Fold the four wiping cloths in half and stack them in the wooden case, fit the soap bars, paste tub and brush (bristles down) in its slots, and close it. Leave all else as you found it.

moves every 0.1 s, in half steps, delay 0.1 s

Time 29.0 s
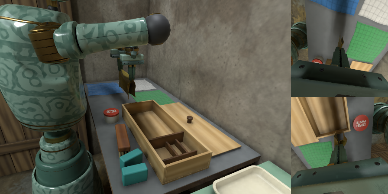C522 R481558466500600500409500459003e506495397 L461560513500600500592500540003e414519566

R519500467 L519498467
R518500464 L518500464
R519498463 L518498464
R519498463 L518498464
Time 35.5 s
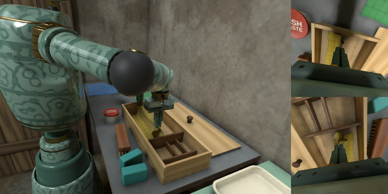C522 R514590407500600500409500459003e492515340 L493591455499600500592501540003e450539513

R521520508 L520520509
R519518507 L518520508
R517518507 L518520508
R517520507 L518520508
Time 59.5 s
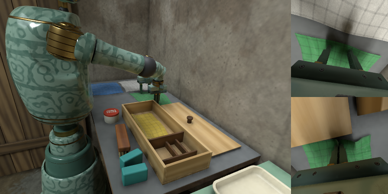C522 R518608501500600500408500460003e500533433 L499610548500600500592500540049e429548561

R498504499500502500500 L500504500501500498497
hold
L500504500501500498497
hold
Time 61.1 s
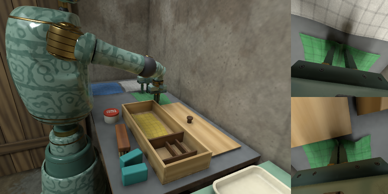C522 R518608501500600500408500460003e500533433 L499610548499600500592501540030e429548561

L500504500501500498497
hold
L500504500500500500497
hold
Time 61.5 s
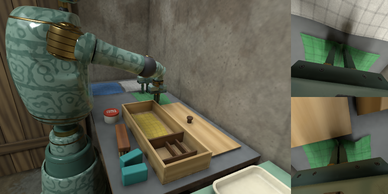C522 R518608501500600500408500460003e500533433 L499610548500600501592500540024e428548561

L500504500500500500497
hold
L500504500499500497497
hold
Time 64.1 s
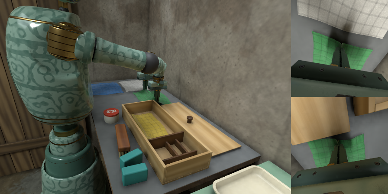C522 R518601501500600500408500460003e502529432 L499603548500600500592500540003e429546563

R500456500 L498456499
R502454501 L498454499
R500454500 L498454499
R500454500 L498452499
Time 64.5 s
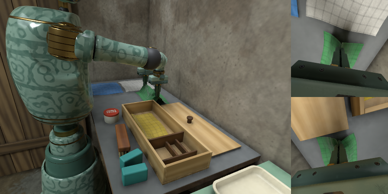C522 R518592501500600500408500460003e504524431 L499593548500600500592500540003e429542565

R498452499 L498450499
R500452500 L498452499
R498452499 L498452499
R497452498 L495452497
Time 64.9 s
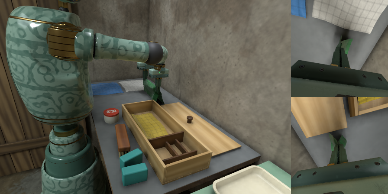C522 R518582501500600500408500460003e505518429 L499583548500600500592500540003e430536568

R494454494 L491454495
R491454492 L489454491
R490456489 L488454488
R488458488 L486456487
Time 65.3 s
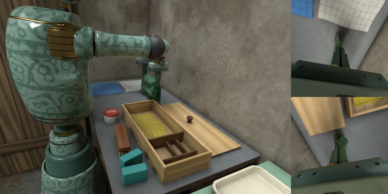C522 R517572499500600500408500460003e507512428 L497574547500600500592500540003e430530570

R486458487 L483460485
R485462486 L482462487
R486464487 L482464487
R486468487 L485468486
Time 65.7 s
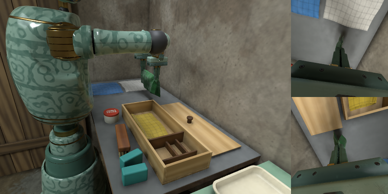C522 R515564497500600500408500460003e508507424 L494565544500600500592500540003e429525572

R488470488 L486472487
R488474488 L488476488e498490503
R489480491 L487480490
R494488494 L492488493
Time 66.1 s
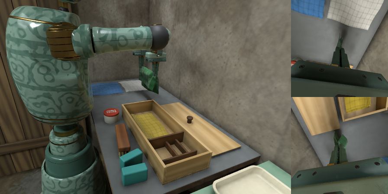C522 R512558494500600500408500460003e509502422 L492560542500600500592500540003e429521574

hold
hold
R498500499
hold
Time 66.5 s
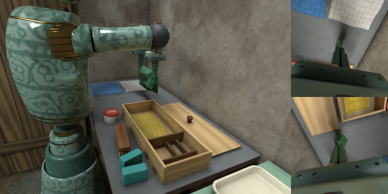C522 R512558494500600500408500460003e509501421 L491559541500600500592500540003e429520574

hold
hold
hold
hold
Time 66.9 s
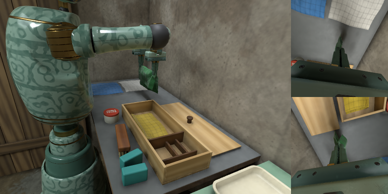C522 R512558494500600500408500460003e509501421 L491559541500600500592500540003e429520574

R498498492 L499496490
R498496483 L499494481
R499494474 L498494476
R498494471 L497496473
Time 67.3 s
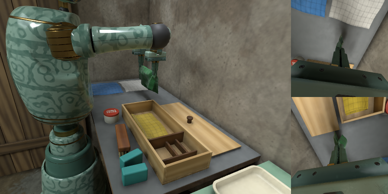C522 R512557492500600500408500460003e509501419 L491558539500600500592500540003e430519573

R497494470 L497496470
R498494468 L499494467
R498494464 L498494464
R499496462 L498494464
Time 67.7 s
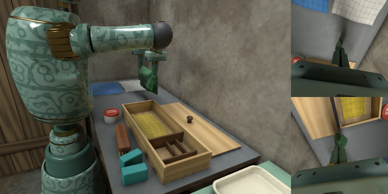C522 R512556485500600500408500460003e511500413 L491557532500600500592500540003e432518572

R497496461 L497494461
R497494461 L496494459
R496494459 L496494459
R498496455 L497494457
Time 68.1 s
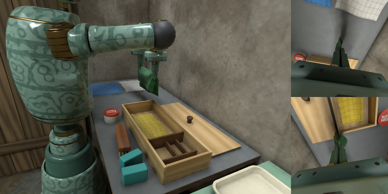C522 R511555477500600500408500460003e512499405 L491556524500600500592500540003e436516569

R497496454 L498496455
R497496454 L498496452e525500477
R498496452 L498496452
R499496451 L496496451
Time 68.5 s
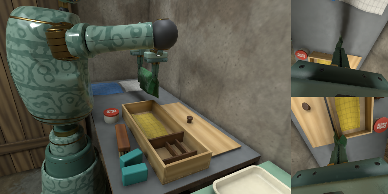C522 R511555468500600500408500460003e512499396 L490556515500600500592500540003e440515566

R497496450 L497496450
R497496450 L497498450
R497498450 L497498450
R497498450 L497496450
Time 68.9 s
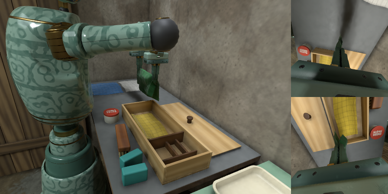C522 R511554457501600500408500460003e511499385 L490555504500600500592500540003e445514560

R496498447 L498498448
R496498447 L498498448
R496498447 L496498447e524500463
R496498447 L496498447500502500500e524500463
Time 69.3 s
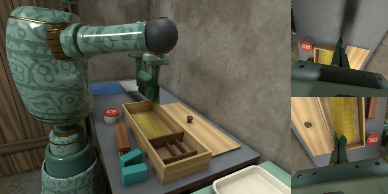C522 R511554446501600500408500460003e508499375 L490555493500600500592499540003e451512554

R497498445 L496500447e523498460
R498500448 L498500448e522496462
R498498448500500500500 L498498448e520496461
R496500447 L498500448
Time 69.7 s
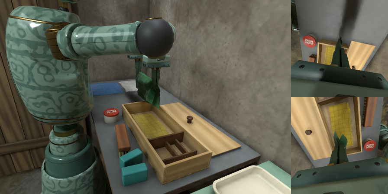C522 R510554435500600500408500460003e504500364 L490555482500600500592500539003e455511546

R497500445 L499500446
R497502445 L497502445
R501504443 L500504444
R502508441 L501506443
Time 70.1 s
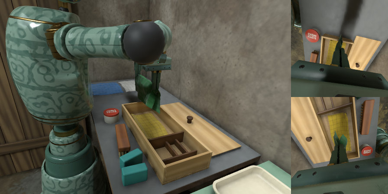C522 R510554424501600500408501460003e498501353 L489555471500600500592500539003e459510537

R501510443 L501510443
R499512446 L500512444e513512450
R498512452 L499514451e510516455
R496514459 L496514459e506514462
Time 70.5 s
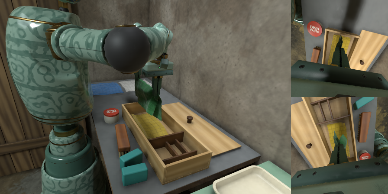C522 R511557412500600500408500460003e490504343 L490558459500600500592500539003e463511526

R494516466 L493516468
R489518475 L491518476
R488522484 L490524485
R489530491 L489530491
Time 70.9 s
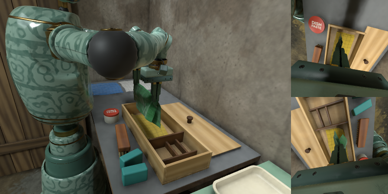C522 R509560405500600500408500460003e483506337 L489561452500600500592499539003e463514520

R489534496 L489534496
R488536497 L488536497
R489534496 L488534497
R487530495 L486530496
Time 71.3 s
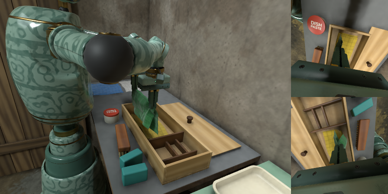C522 R507568404500600500408500460003e482508336 L486569451500600500592499539003e463518519

R485526494 L487526495
R487522495 L487524495
R489520496 L489520496e498522496
R489518496 L489516496
